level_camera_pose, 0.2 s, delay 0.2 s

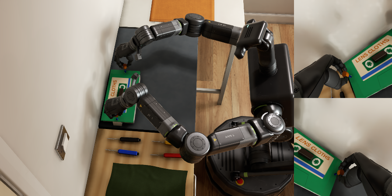R -154 1305 1050, 0 100 0, -99 0 11, 12, tips 14 32 124, 24 58 126, 6 59 124, -10 43 56, -22 41 51. L -182 1306 779, 0 100 0, 99 0 -11, 12, tips 15 -32 124, 24 -60 125, 6 -58 125, -10 -42 56, -22 -42 51. Base. Camera 1399, -3 84 55, 100 4 0
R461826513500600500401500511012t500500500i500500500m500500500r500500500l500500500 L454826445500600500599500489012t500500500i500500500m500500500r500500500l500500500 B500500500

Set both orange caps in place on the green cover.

R461826513500600500401500511000t501511497i498494497m501497499r500499500 L454826445500600500599500489000t502489497i499506498m500504498
